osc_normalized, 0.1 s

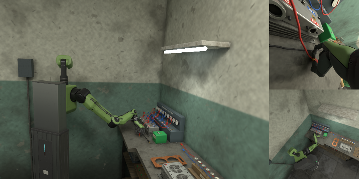R 398 -576 804, -28 4 -96, -18 -98 1, 0, tips 16 35 105, 26 56 108, 6 45 63, -10 42 56. Base. Camera -1133 -1007 1513, 94 31 -16, 32 -95 5

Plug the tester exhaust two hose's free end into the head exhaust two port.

[0.000, -0.007, 0.032, -0.015, 0.003, -0.001, 1.00, 0.000, 0.000, 0.000, 0.000, 0.000, 0.000, 0.000, 0.000, 0.000, 0.000, 0.000, 0.000, 0.000, 0.000, 0.000]
